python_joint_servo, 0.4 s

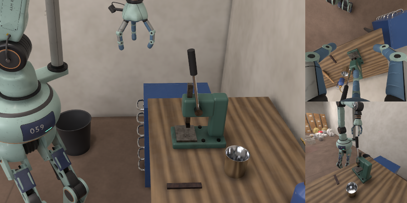R joints -49 7 97 -6 71 -31, 290 323 381, -1 0 -100, 14 99 0, 98, tips 0 -62 146, 48 28 147, -48 28 147. Torso joints 269. Camera 1106 -455 825, -58 62 -53, 73 68 0
arm.servo_j([-0.860, 0.114, 1.697, -0.106, 1.243, -0.539])
arm.gripper.move(0.098)
arm.move_thumb(0.000, -0.062, 0.146)
arm.move_index(0.048, 0.028, 0.147)
arm.move_middle(-0.048, 0.028, 0.147)
torso.move(0.269)

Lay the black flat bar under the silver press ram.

arm.servo_j([-0.641, 0.233, 1.676, -0.095, 1.123, -0.637])
arm.gripper.move(0.068)
arm.move_thumb(0.000, -0.048, 0.147)
arm.move_index(0.032, 0.018, 0.138)
arm.move_middle(-0.032, 0.018, 0.138)
